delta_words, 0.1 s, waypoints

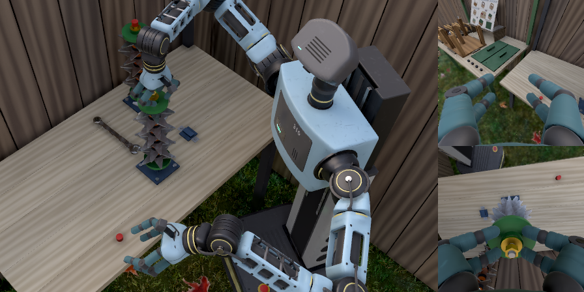R -124 1072 990, 0 100 0, -76 0 -65, 28, tips 19 -22 109, 19 22 109, -19 22 109, -19 -22 109. L -127 1030 499, -86 50 9, 10 0 99, 54, tips 19 35 131, 19 -35 131, -19 -35 131, -19 35 131. Base. Camera 1429, 4 79 61, 100 -5 0

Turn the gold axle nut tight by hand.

R right 6 away 17 ccw 59t500500500i500500500m500500500r500500500 L right 0 tipaway 0 close 1t500500501i500500501m500500500r500500500 B500500501
